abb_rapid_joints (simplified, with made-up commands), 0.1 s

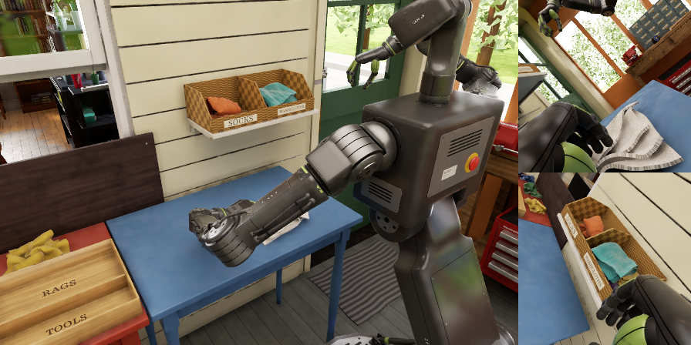R joints 89 69 -55 110 104 -73 0, 446 -236 1228, 13 16 -98, 69 70 21, 28, tips 15 25 124, 21 68 125, 4 68 125, -12 68 121, -27 70 109. L joints 25 51 -45 72 139 -71 -111, 410 219 836, 7 -61 -79, 0 79 -61, 28, tips 15 -25 124, 21 -68 125, 4 -68 125, -12 -69 122, -27 -71 109. Torso joints 472. Base. Camera -411 733 1536, 75 -48 -46, -54 -84 -2
T_ROB_R: MoveAbsJ [89.1,69.2,-54.9,110.5,104.0,-73.0,0.0], v10, fine, tool0;
T_ROB_R: g_MoveTo 27.7;
T_ROB_R: Set_thumb [15.5,25.3,124.4];
T_ROB_R: Set_index [20.8,67.7,125.1];
T_ROB_R: Set_middle [4.0,68.4,125.2];
T_ROB_R: Set_ring [-12.4,68.1,121.2];
T_ROB_R: Set_little [-27.2,70.0,108.8];
T_ROB_L: MoveAbsJ [25.3,50.9,-45.2,71.7,139.4,-71.2,-111.1], v10, fine, tool0;
T_ROB_L: g_MoveTo 27.9;
T_ROB_L: Set_thumb [15.0,-25.3,124.3];
T_ROB_L: Set_index [21.1,-68.1,125.2];
T_ROB_L: Set_middle [4.0,-68.3,124.8];
T_ROB_L: Set_ring [-12.5,-68.8,121.6];
T_ROB_L: Set_little [-27.2,-70.7,109.2];
Set_torso [472.1];
Set_base [0.0,0.0,0.0];

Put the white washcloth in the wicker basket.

T_ROB_R: MoveAbsJ [89.2,69.1,-54.9,110.4,104.1,-73.1,0.1], v10, fine, tool0;
T_ROB_R: g_MoveTo 28.1;
T_ROB_R: Set_thumb [15.3,25.5,124.4];
T_ROB_R: Set_middle [3.6,69.0,124.9];
T_ROB_R: Set_little [-27.2,70.1,108.8];
T_ROB_L: MoveAbsJ [26.3,52.3,-46.5,70.6,141.3,-72.4,-112.2], v80, fine, tool0;
T_ROB_L: g_MoveTo 28.1;
T_ROB_L: Set_thumb [14.8,-25.5,124.3];
T_ROB_L: Set_index [21.1,-68.0,125.2];
T_ROB_L: Set_middle [4.0,-68.2,124.9];
T_ROB_L: Set_ring [-12.4,-68.6,122.0];
Set_torso [471.2];
